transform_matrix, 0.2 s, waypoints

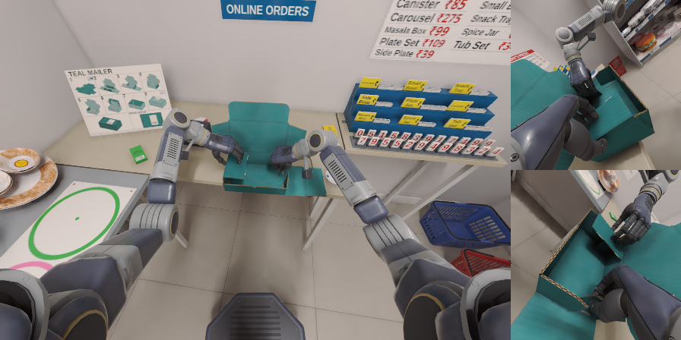R 591 -101 896, 24 -6 -97, 24 97 0, 0, tips 13 39 123, 17 52 122, 2 50 124, -12 51 120, -28 53 109. L 592 95 939, 11 -19 -97, 4 98 -19, 39, tips 15 -22 124, 20 -76 123, 4 -76 124, -12 -73 121, -28 -75 109. Base. Head 0 50. Camera 102 0 1471, 64 0 -76, 0 -100 0
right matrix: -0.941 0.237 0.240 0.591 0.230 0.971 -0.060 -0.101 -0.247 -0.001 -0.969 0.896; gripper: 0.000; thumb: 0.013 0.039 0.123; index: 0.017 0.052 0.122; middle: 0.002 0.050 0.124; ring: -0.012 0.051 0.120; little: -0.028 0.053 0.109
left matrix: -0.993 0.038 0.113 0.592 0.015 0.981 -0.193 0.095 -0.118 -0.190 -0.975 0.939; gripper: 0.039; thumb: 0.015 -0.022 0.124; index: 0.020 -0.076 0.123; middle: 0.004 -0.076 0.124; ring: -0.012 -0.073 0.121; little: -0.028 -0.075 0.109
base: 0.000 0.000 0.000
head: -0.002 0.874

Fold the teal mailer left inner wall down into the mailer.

right matrix: -0.945 0.235 0.228 0.592 0.228 0.972 -0.058 -0.100 -0.236 -0.003 -0.972 0.891; thumb: 0.015 0.059 0.115; index: 0.020 0.038 0.115; middle: 0.005 0.040 0.120
left matrix: -0.996 0.034 0.087 0.589 0.022 0.990 -0.142 0.095 -0.091 -0.139 -0.986 0.907; gripper: 0.024; thumb: 0.015 -0.028 0.123; index: 0.021 -0.074 0.125; middle: 0.004 -0.075 0.125; ring: -0.012 -0.073 0.122
base: 0.000 0.000 0.001
